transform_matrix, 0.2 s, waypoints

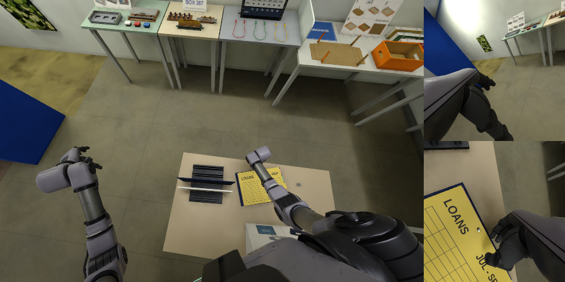R 256 -389 835, -67 -22 -70, 71 7 -70, 31, tips 15 24 124, 23 71 126, 5 70 125, -11 40 66, -27 37 59. L 575 432 1166, 14 -6 -99, -92 -39 -11, 96, tips 15 12 123, 26 -105 124, 5 -106 125, -16 -106 122, -40 -102 103. Base. Camera 212 -21 1820, 34 -14 -93, -37 -93 0
right matrix: -0.209 0.709 -0.673 0.256 0.972 0.075 -0.223 -0.389 -0.108 -0.701 -0.705 0.835; gripper: 0.031; thumb: 0.015 0.024 0.124; index: 0.023 0.071 0.126; middle: 0.005 0.070 0.125; ring: -0.011 0.040 0.066; little: -0.027 0.037 0.059
left matrix: 0.377 -0.916 0.139 0.575 -0.920 -0.388 -0.059 0.432 0.108 -0.106 -0.988 1.166; gripper: 0.096; thumb: 0.015 0.012 0.123; index: 0.026 -0.105 0.124; middle: 0.005 -0.106 0.125; ring: -0.016 -0.106 0.122; little: -0.040 -0.102 0.103
base: 0.000 0.000 0.000

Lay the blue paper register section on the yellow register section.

right matrix: -0.217 0.644 -0.734 0.255 0.974 0.088 -0.211 -0.389 -0.072 -0.760 -0.646 0.848; gripper: 0.030; index: 0.022 0.070 0.126; middle: 0.005 0.069 0.125; little: -0.027 0.038 0.060
left matrix: 0.377 -0.916 0.139 0.575 -0.920 -0.388 -0.060 0.432 0.109 -0.106 -0.988 1.166
